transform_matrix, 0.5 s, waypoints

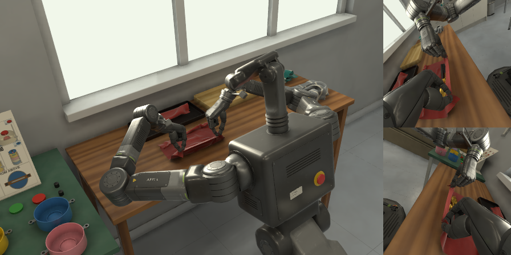R 460 -64 72, -19 5 -98, 20 98 1, 0, tips 15 40 124, 16 55 125, 7 45 63, -10 43 56, -22 42 51. L 469 117 70, -20 -4 -98, -19 98 -1, 0, tips 15 -41 124, 16 -55 125, 7 -45 63, -10 -43 56, -22 -41 51. Base. Camera -550 696 937, 71 -44 -55, -56 -82 -6
right matrix: -0.961 0.196 -0.193 0.460 0.190 0.981 0.051 -0.064 0.199 0.013 -0.980 0.072; gripper: 0.000; thumb: 0.015 0.040 0.124; index: 0.016 0.055 0.125; middle: 0.007 0.045 0.063; ring: -0.010 0.043 0.056; little: -0.022 0.042 0.051
left matrix: -0.962 -0.189 -0.195 0.469 -0.184 0.982 -0.043 0.117 0.200 -0.006 -0.980 0.070; gripper: 0.000; thumb: 0.015 -0.041 0.124; index: 0.016 -0.055 0.125; middle: 0.007 -0.045 0.063; ring: -0.010 -0.043 0.056; little: -0.022 -0.041 0.051
base: 0.000 0.000 0.000

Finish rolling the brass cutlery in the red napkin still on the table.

right matrix: -0.927 0.198 -0.320 0.493 0.185 0.980 0.070 -0.066 0.327 0.005 -0.945 0.073; thumb: 0.016 0.048 0.121; index: 0.017 0.047 0.122
left matrix: -0.929 -0.188 -0.320 0.501 -0.178 0.982 -0.062 0.119 0.325 -0.001 -0.946 0.071; thumb: 0.016 -0.049 0.121; index: 0.018 -0.047 0.122; little: -0.021 -0.041 0.052
